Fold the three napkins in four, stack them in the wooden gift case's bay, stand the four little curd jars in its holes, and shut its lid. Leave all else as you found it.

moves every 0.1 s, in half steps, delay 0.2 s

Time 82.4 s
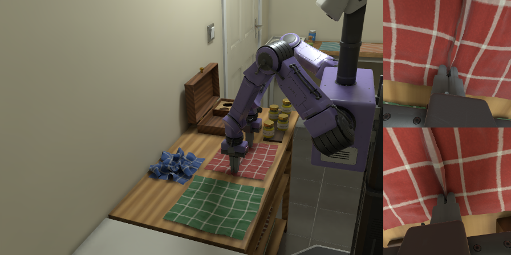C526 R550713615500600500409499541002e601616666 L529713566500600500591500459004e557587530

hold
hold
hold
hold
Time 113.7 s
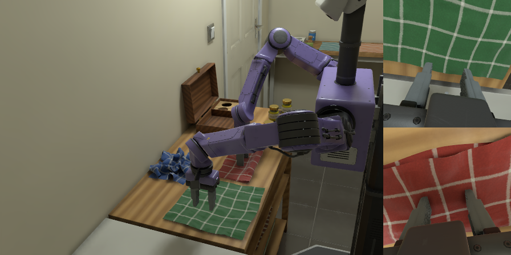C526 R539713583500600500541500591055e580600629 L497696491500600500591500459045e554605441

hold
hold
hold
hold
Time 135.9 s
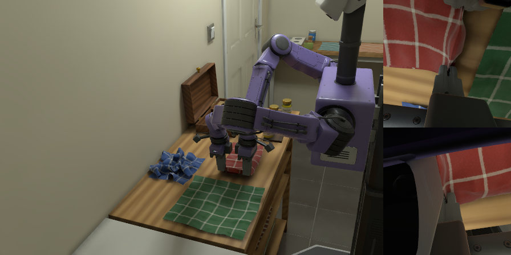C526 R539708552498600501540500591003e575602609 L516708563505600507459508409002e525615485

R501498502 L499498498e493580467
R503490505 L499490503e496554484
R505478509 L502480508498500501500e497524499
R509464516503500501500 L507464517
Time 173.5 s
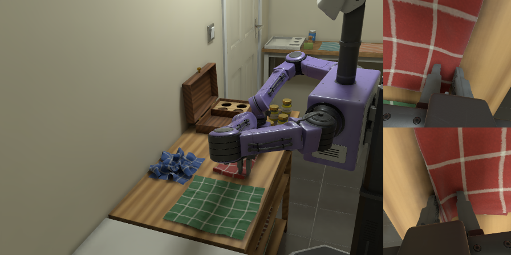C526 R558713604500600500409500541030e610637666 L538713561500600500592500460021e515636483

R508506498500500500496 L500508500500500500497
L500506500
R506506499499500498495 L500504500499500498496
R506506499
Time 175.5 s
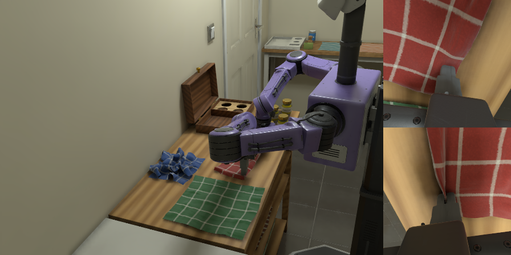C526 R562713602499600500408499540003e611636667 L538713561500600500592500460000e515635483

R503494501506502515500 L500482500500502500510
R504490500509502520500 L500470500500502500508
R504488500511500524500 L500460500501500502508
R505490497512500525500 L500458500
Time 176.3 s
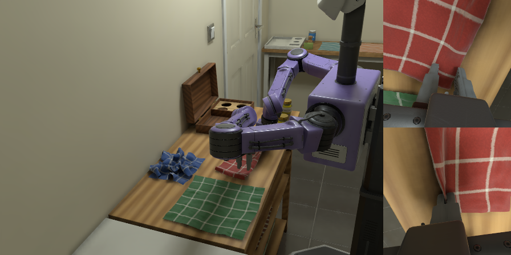C526 R563711602483598508410482540002e612633667 L538706561500600501592500460028e515631482

hold
L500494500
R500500500501500502500
hold
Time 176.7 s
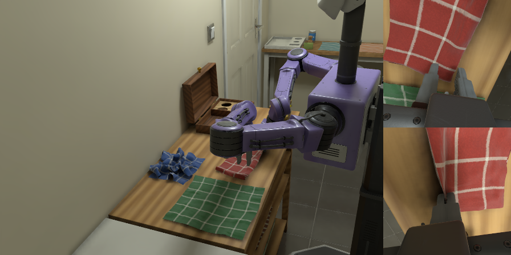C526 R563711601473596512413471539002e612634668 L537701561500600500591500459028e516629481

hold
hold
hold
R500500500500500500524
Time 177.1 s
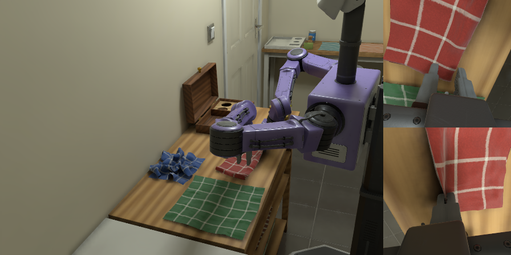C526 R563711601473595512413470539002e612634668 L537701561500600500591500460028e516629481

hold
hold
hold
hold
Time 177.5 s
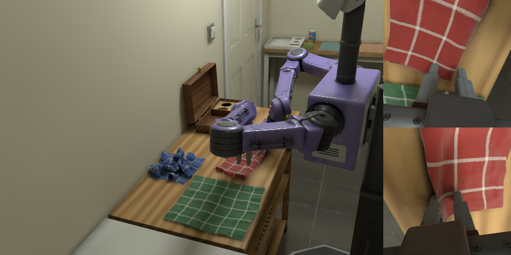C526 R563711601473595512413470539026e612634668 L537701561500600500591500460028e516629481

hold
hold
hold
R500492500 L504496503500494500500
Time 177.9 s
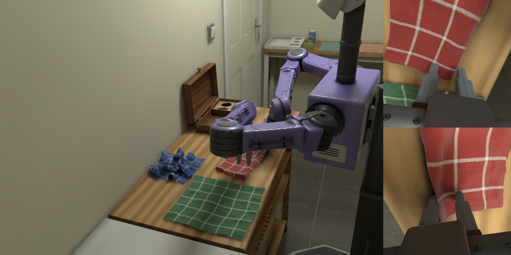C526 R563711601473595512413470539026e612634668 L537701561500600500591500460028e516629481

R502482499 L507494505500488500500
R503468498 L514488508500478500500
R503456498 L517484511500470500500
R502446499500498500500e511470503 L522480515501462502500
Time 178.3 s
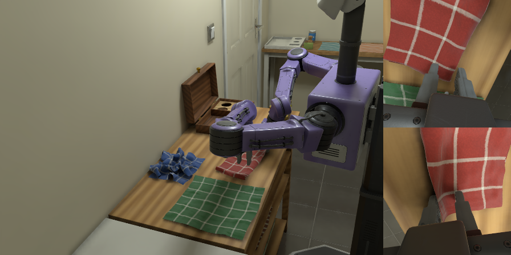C526 R563709601473595512413470539026e612632668 L538701561500600500593500463028e516629482

R501442502501494497500e515472506 L524480519500458500500
R494446506500488496500 L525482520500456500500
R488456511501480493500 L526486522500454500500
R479468516500474491500 L529490523500454500500e498480538
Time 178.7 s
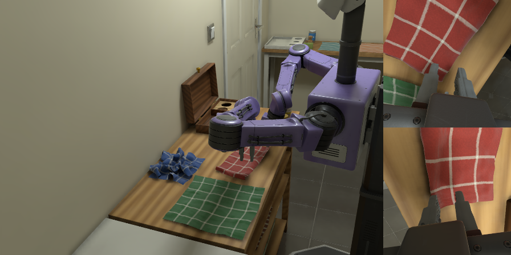C526 R564701601473595512412470537026e614627668 L541698564500600500598500482028e515625486

R474476519500468488500 L530492525500454500500e498484542
R469484522499462487500 L527494524500456500500
R467490523500460484500 L524496523500460500500
R465494524500458484500 L523498521500462500500
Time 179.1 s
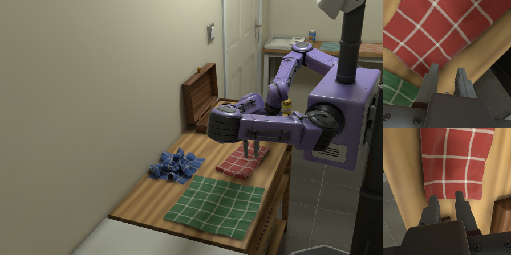C526 R561696603476597509407474527026e616627669 L545696567500600500600500504028e515622491

R464496527500456484500 L523500521500462500500
R464494527501456486500e496518500 L523500521500460500500
R464494527501456486500 L524500523500460500500
R466496526501458486500 L528500526500458500500
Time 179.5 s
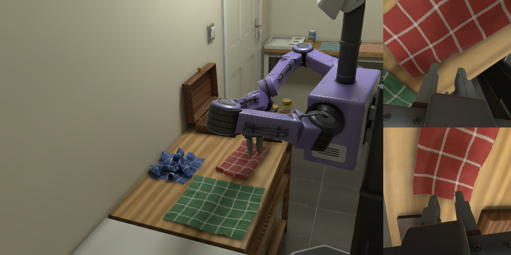C526 R556695607483598504402483505026e617628670 L549696570499600500597501526028e515619497

R466496526501458486500 L527500528500458500500e505482543
R468496525499458487500 L529500532502456499500e507484546
R470498524499458487500 L531502535502456499500e508488551
R470500521500458488500 L531502540502458499500
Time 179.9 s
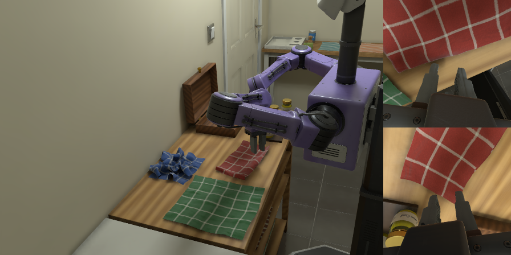C526 R550694612491600501403492479026e614631669 L554696575499600500587501549028e516615505

R472502520500456491500 L529502541501462502500
R473504517501454493500 L528502542501468502500
R475504516499454494500e487522493 L526504543501472502500
R477506513500454496500e487524493 L525504545503474501500
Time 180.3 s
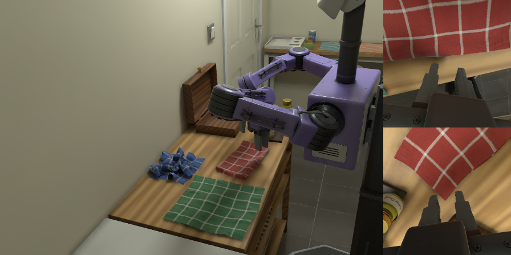C526 R545694615498600500410498457026e612632667 L558696581499600500574501568028e519612514

R479508512500454496500 L526504547503476501500e516500553
R481510511501454497500 L526504552503476501500
R482510508499454498500 L527506553503476501500
R482510508499454498500 L529504557503474501500
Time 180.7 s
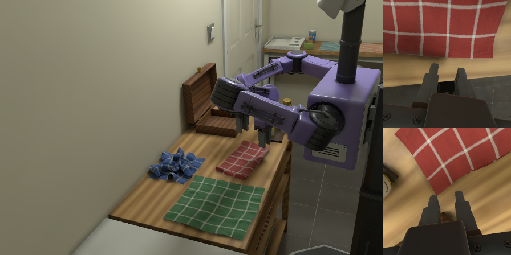C526 R541695617501600499424500436026e609636666 L562697588498600501563501578028e521611523

R483510507497454499500 L530504559503472501500
R483510507499456498500 L529504557501474502500e531498560
R485510506499460498500 L527506553501476502500
R487508505499468498500 L522504545501480502500
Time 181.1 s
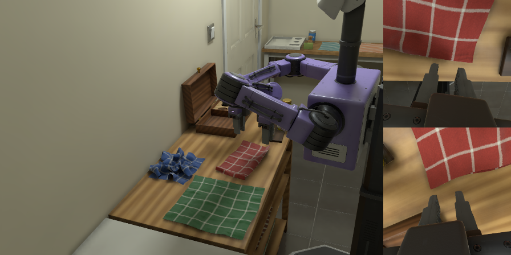C526 R539697618502600499440501420026e608638665 L566697596498600501553500585028e525610530

R490508503499474498500 L518504533503484501500
R495504503 L512502521
hold
hold
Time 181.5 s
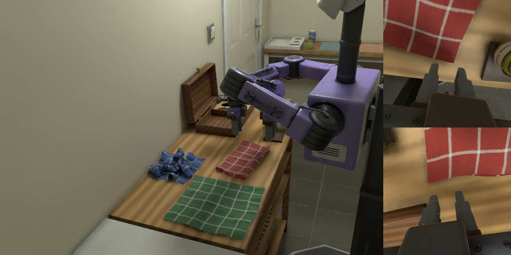C526 R537698619504600499456501410026e606640664 L570698603497600501542501591028e530610538

hold
hold
hold
hold
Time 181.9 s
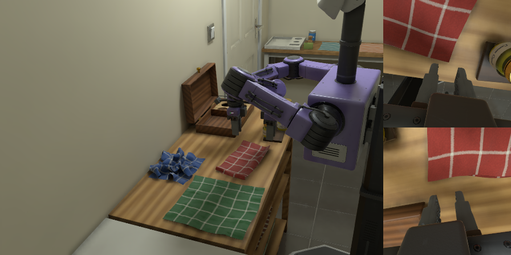C526 R537698620504600499460501409026e606640664 L571698605497600502541500591028e530610539

hold
hold
hold
hold
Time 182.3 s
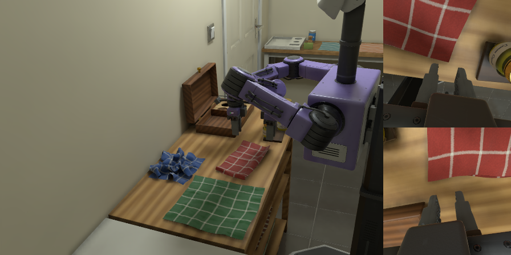C526 R537698620504600499459501409026e606640664 L571698605497600502541500591028e530610539

hold
hold
hold
hold
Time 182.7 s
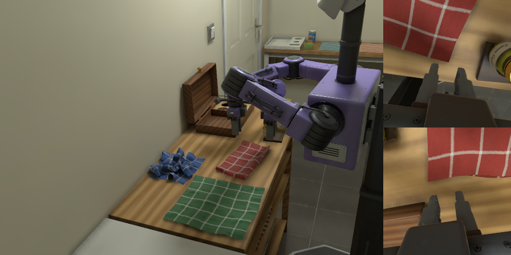C526 R537698620504600499459501409026e606640664 L571698605497600502541500591028e530610539

hold
hold
hold
hold
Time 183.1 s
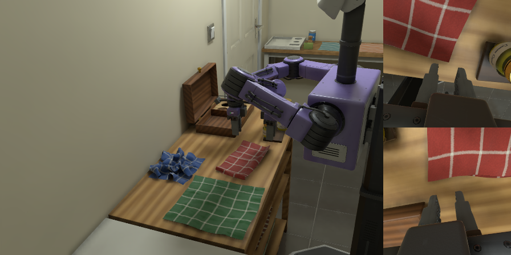C526 R537698620504600499459501409026e606640664 L571698605497600502541500591028e530610539

hold
hold
hold
hold
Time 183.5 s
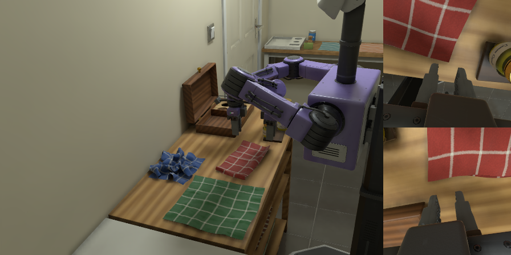C526 R537698620504600499459501409026e606640664 L571698605497600502541500591028e530610539

hold
hold
hold
hold
